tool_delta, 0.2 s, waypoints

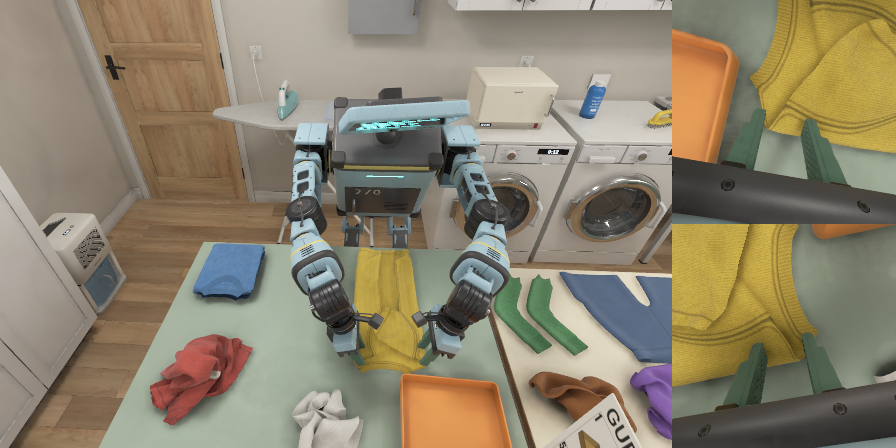R 48 836 537, 33 94 -2, -6 0 -100, 36. L 206 832 533, -33 94 1, 7 1 100, 36. Base. Camera 869, -1 62 78, 100 1 0

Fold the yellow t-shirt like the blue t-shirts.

R500501500500500500500 L500500500500500500500
